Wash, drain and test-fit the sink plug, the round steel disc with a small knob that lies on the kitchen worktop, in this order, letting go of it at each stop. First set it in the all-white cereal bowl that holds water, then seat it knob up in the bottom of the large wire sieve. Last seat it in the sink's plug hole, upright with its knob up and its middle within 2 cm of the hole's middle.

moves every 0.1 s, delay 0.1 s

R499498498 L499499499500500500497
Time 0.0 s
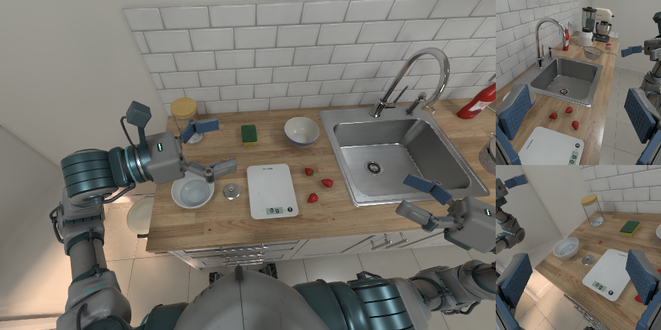C557 R577594297421514560561535571096e632664260 L494577314593506536536494407096e395636298

L500506504499498502500
R499499499 L501517512496495504492
R499499499 L502527519494492506500
L503535524492490509494
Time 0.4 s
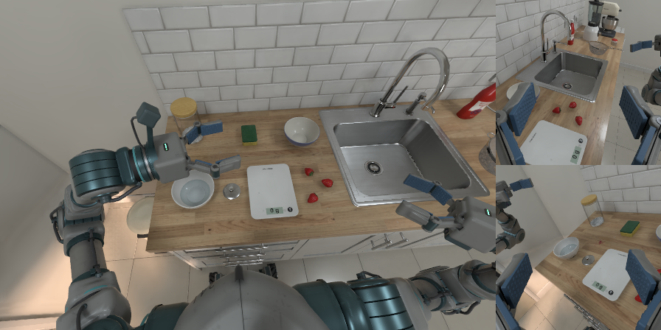C557 R577594297421514560561535571096e632664260 L495581316592510539540493409088e395637298

L503540525492490510500
L502543524492489510495
L500544523491489510500
L499545521491488510494
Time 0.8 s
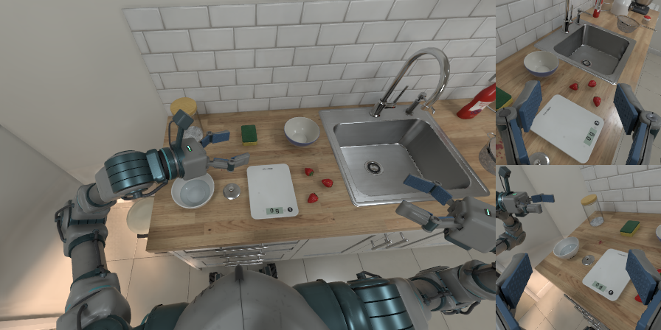C557 R577594297421514560561535571096e632664260 L497602329581530551556488418077e395639297

L498546517491488511500
L496546514491488511494
L495546512491488511500
L494545509491489511495
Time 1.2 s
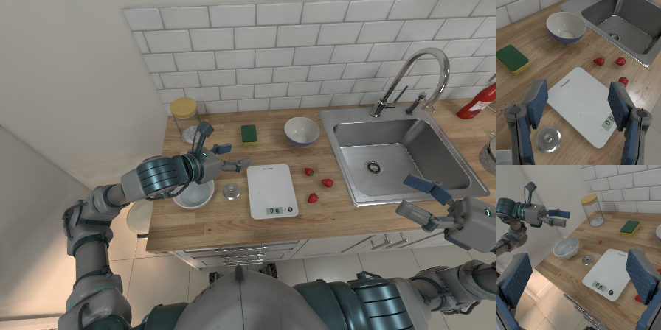C557 R577594297421514560561535571096e632664260 L496623337565549558571487431065e397642298

L492544506491489510500
L491544503491488510494
L490543499491488511500
L489542496491489511496
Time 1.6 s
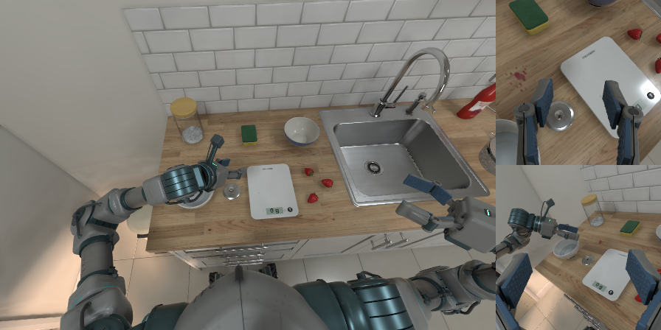C557 R577594297421514560561535571096e632664260 L493643340546566559583491446054e399646298

L488539495491489510500
L488533494492490509500
L491524494494492508500
L493518495495494506500
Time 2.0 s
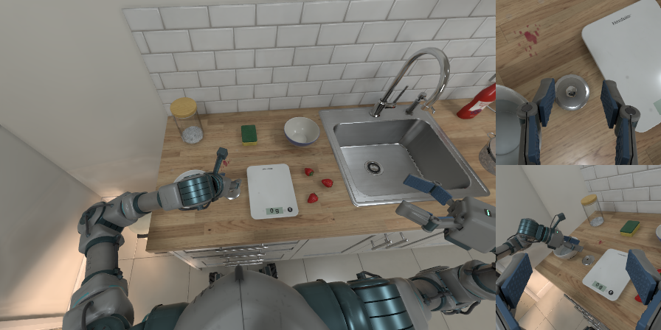C557 R577594297421514560561535571096e632664260 L489659338529578556591497458050e402650298

L495510496497497503500
L498503497499499501497
hold
L499498499
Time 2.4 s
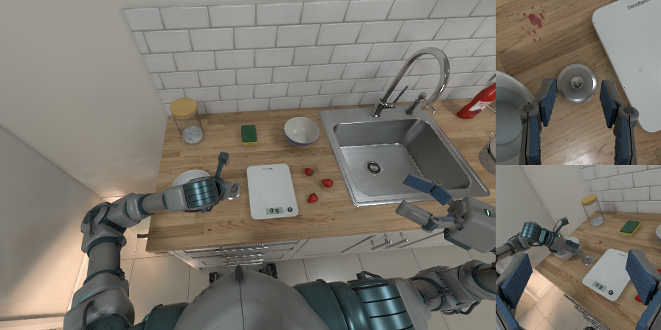C557 R577594297421514560561535571096e632664260 L487664337521582553593500464047e403651298

hold
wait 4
L499497498
hold
L499498498
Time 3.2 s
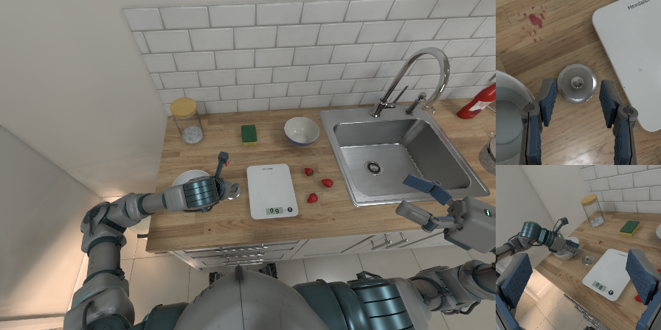C557 R577594297421514560561535571096e632664260 L487664337521582553593500464047e403651298

hold
hold
L499509501
L500519502
L500523503
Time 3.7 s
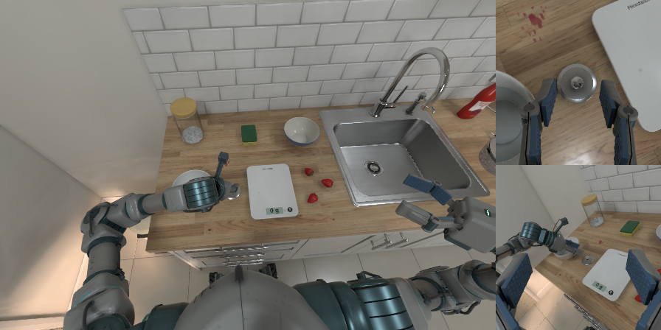C557 R577594297421514560561535571096e632664260 L487665337521582553593500464047e403652298

L501522503500500500500
L501519502500500500497
L500517502500500500496
L500514502
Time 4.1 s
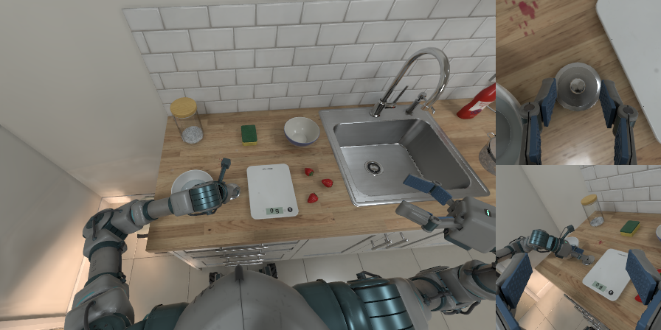C557 R577594297421514560561535571096e632664260 L488676338521582553593500464047e402657295

L500512501
L499506500
hold
hold
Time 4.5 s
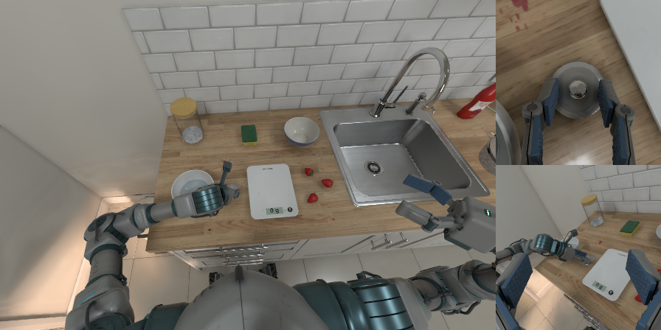C557 R577594297421514560561535571096e632664260 L488681339520582553593500464043e402659293

hold
L500499499500500500460
L500499499500500500460
L499498499500500500460
L499498499500500500471
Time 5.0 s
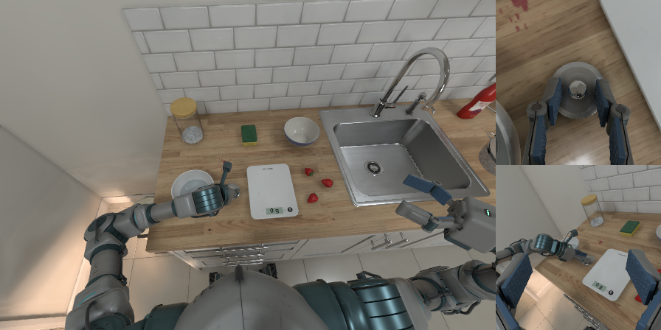C557 R577594297421514560561535571096e632664260 L488681339520582553593500464029e402659293

hold
hold
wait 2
L499484498
L499468498
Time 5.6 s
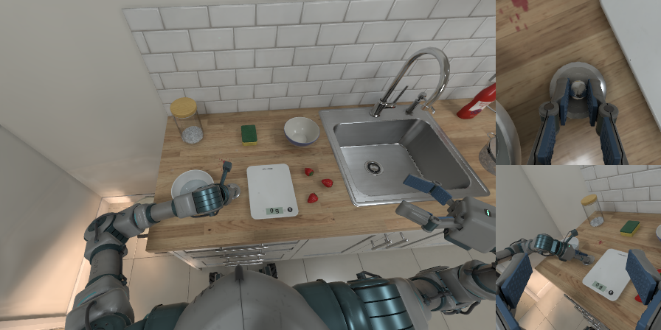C557 R577594297421514560561535571096e632664260 L488681340520582553593500464019e402659293

L498457499e504477516
L495451499
L483454499
L470462498
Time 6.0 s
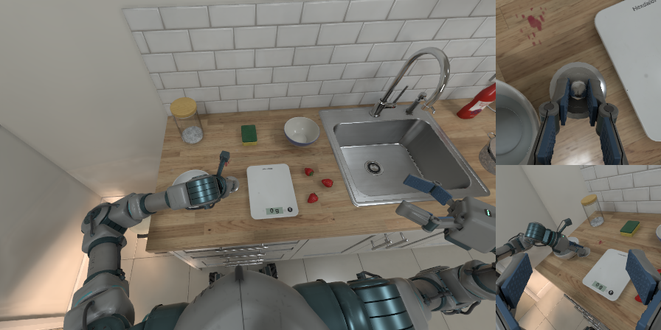C557 R577594297421514560561535571096e632664260 L487664339521582553593500464019e403650299

L457477498
L450491499
L451501499
L458505498
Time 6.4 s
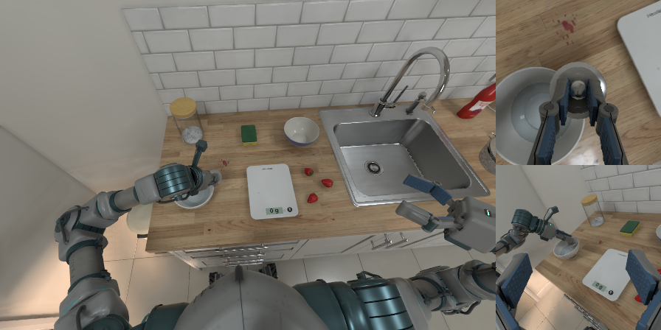C557 R577594297421513560561535571096e632664260 L470654339521582553593500464019e389644291

L468507498
L479506499
L489503500
hold
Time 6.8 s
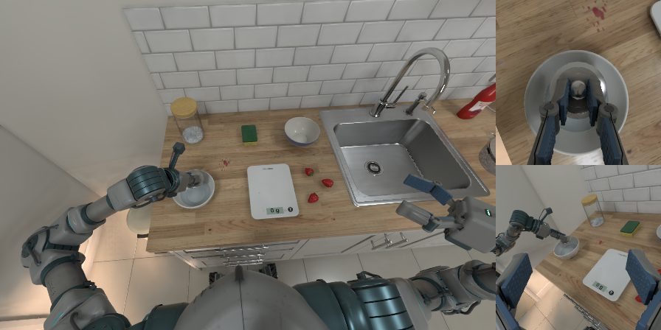C557 R578594297421514560561535571096e633664260 L456657339521582553593500464019e379644279

hold
hold
L500509494
L500520490
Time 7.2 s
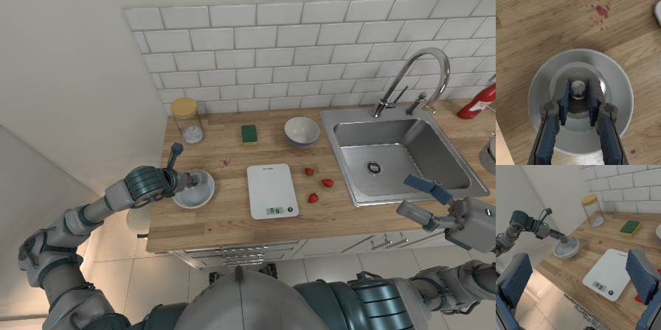C557 R578594297421514560561535571096e633664260 L456657339521582553593500464019e379644278

L499528490
L499531492
L499528495
L499521497
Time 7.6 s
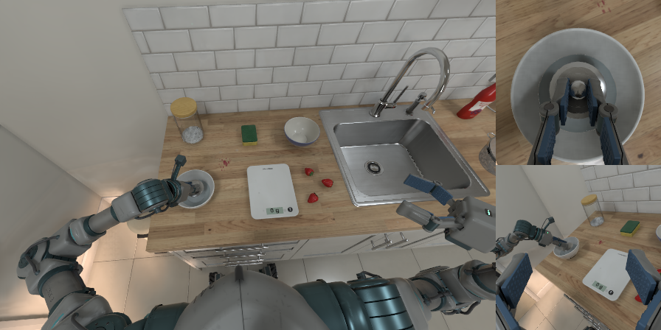C557 R578594297421514560561535571096e633664260 L456669336520582553593500464019e377650272

L499515498
L499510499
L499508499
L499507499
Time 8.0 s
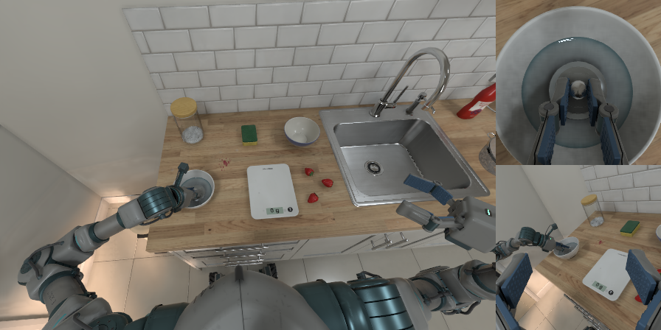C557 R578594297421514560561535571096e633664260 L456677335520582553593500464019e377653269

hold
L499502499
hold
L500501499
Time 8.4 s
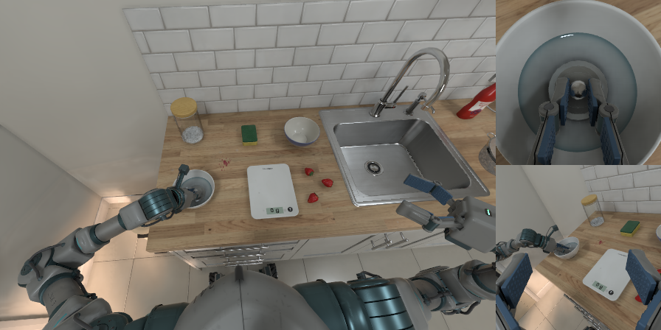C557 R578594297421514560561535571096e633664260 L455679336521582554593500464019e377654269

L499499499500500500500
hold
hold
hold
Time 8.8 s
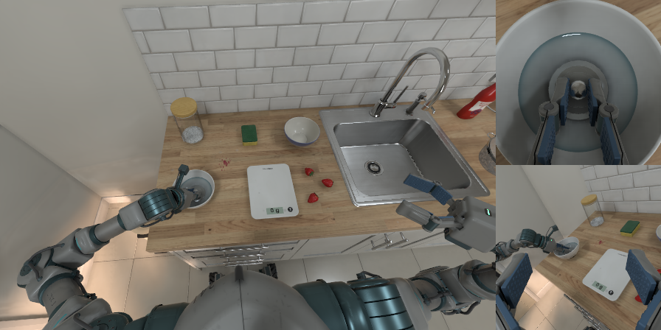C557 R578594297421514560561535571096e633664260 L455679335521582554593500464019e377654268

L500499499500500500521
hold
hold
hold
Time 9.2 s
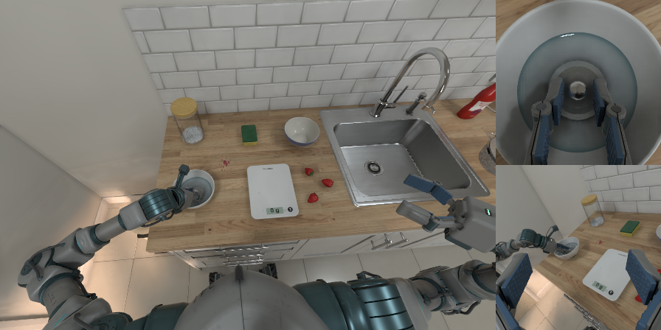C557 R578594297421514560561535571096e633664260 L456679335521582554593500464038e377654268

L499497499
L499489498497500501500
L499478497494500503500
L498468497492500504500
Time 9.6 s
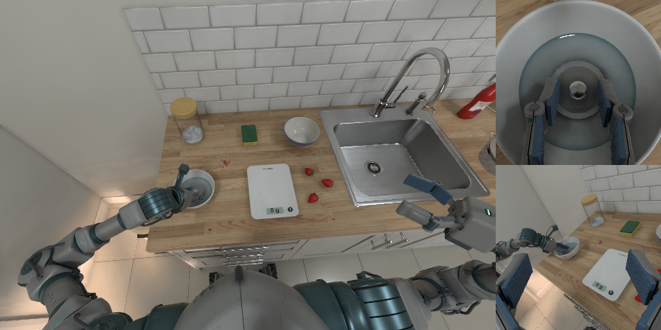C557 R578594297421514560561535571096e633664260 L456677335520583552593500464040e377653270

L498464497492499504500
L498468497493499503500
L498476497494500502500
L499485498
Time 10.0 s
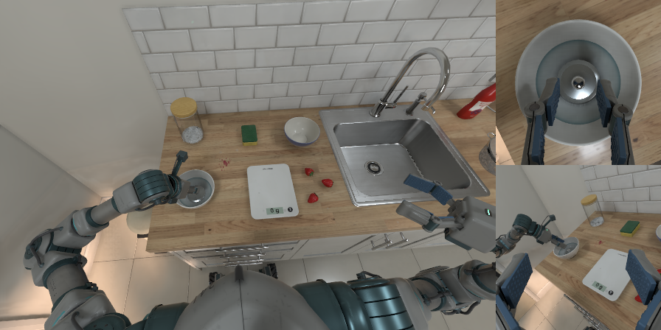C557 R578594297421514560561535571096e632664260 L455664334516589543593501464040e380646279

hold
hold
L499509500
L500520500
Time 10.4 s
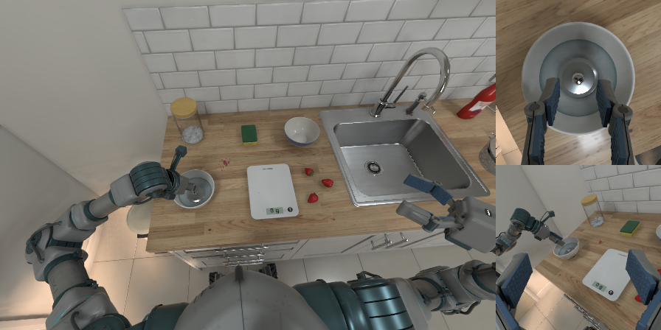C557 R578594297421514560561535571096e633664260 L455660334515590540593500464040e381644282

L500524500
L500523501499500500500
L500520501
L501517500
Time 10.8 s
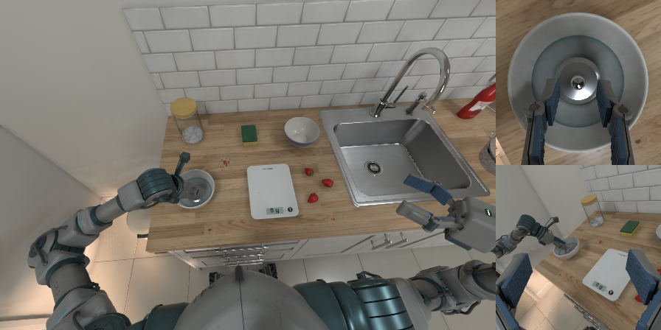C557 R578594297421514560561535571096e633664260 L455670335515591539593500464040e381649279

L500514500
L500512500
L500507500
hold
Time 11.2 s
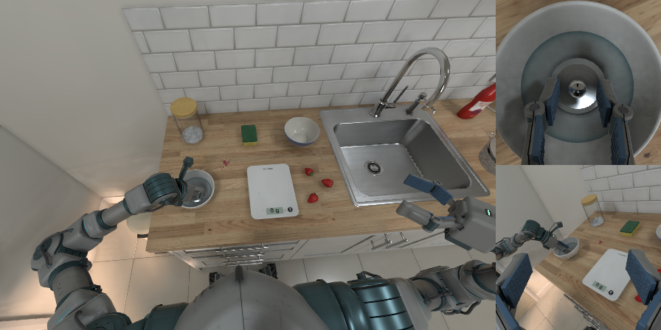C557 R578594297421514560561535571096e633664260 L456677335515591539593500464040e381652277

hold
hold
L499498499501500500460
hold
